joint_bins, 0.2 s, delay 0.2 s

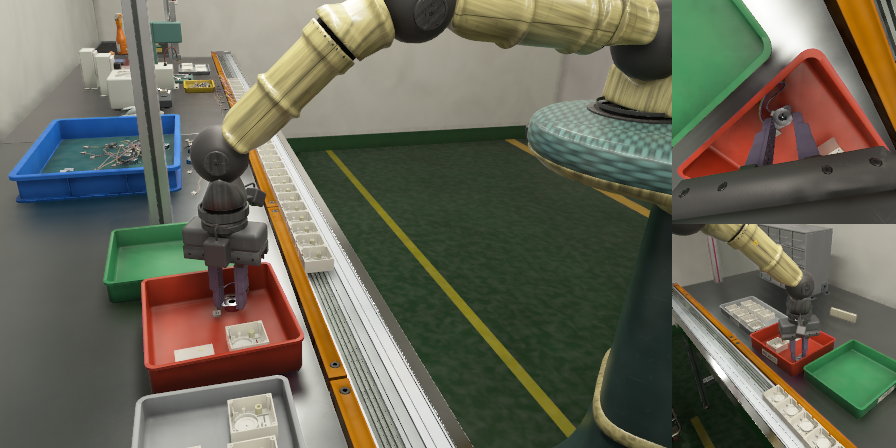R joints -49 77 -12 59 17 46 104, 517 439 26, 0 0 -100, -93 -36 0, 24. Torso joints 878. Camera 35 962 476, 45 -78 -42, -86 -51 2

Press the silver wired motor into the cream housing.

128 123 128 132 127 129 126 45 128
